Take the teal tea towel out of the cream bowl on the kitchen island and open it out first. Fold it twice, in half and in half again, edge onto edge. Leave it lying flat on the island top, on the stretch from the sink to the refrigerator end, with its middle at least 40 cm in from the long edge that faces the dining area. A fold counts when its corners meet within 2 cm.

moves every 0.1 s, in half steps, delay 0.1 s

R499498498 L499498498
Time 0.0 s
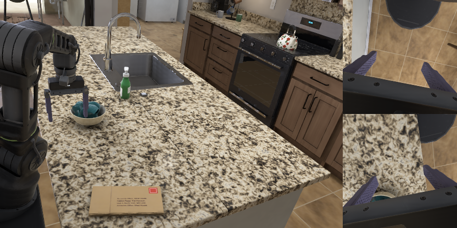C529 R423641474500600500411500454110e426550392 L345634460500600500411500454110e324552380

R499492498 L499494498
R499478498e500482500 L499480498e500482500
R499464498e500464500 L499462498e499464498
R499454498e500456500 L499452498e499456498
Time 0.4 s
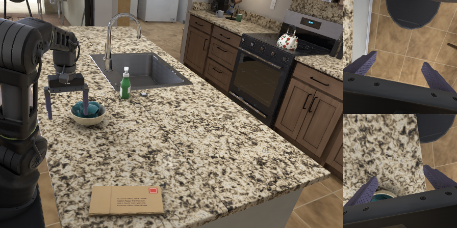C529 R423637474500600500411500454110e426549392 L345631460500600500411500454110e324550380

R499456496e500458500 L499454498e500458500
R499462498e500458500 L499464498e500460500
R499478498e501470502 L497480499e501470502
hold
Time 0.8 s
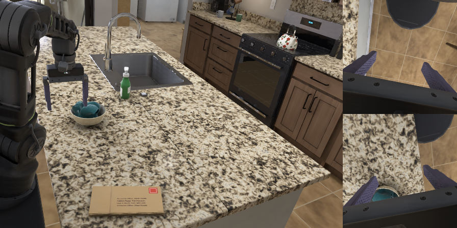C529 R423628474500600500411500454110e426540392 L345622460500600500411500454110e324541380

hold
hold
hold
R498500501500500500460
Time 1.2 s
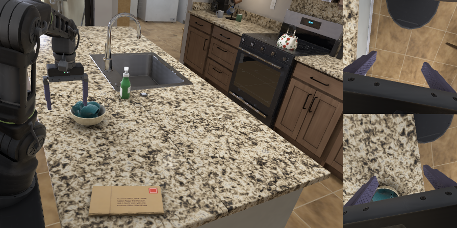C529 R423628474500600500411500454110e426538392 L345622461500600500411500454110e324539380

R497508518500496500460
R498516539500492500460
R497526562500488500500
R496534582502484499500
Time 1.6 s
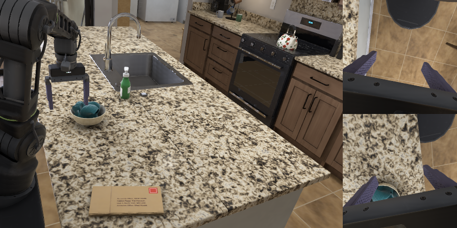C529 R423631480500600499413500450108e428538398 L345622460500600500411500454110e324539380

R494536589502484499460
R494536589502484499460
R496538588502482499460
R495536586503482501460
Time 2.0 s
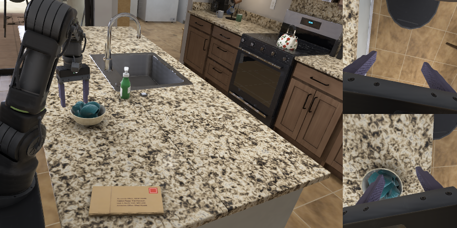C529 R422640499500600499420499440072e435541419 L345622461500600500411500454110e324539380

R496528569503486501460
R495518548504490499460
R497508524
hold
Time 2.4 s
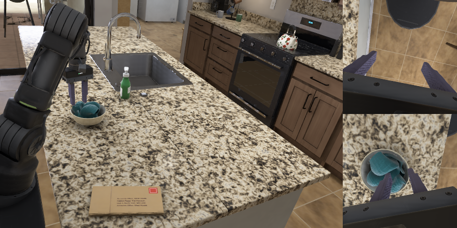C529 R421646513500600500426500432036e438547435 L345622461500600500411500454110e324539380

L501498496
hold
hold
hold
R499496496
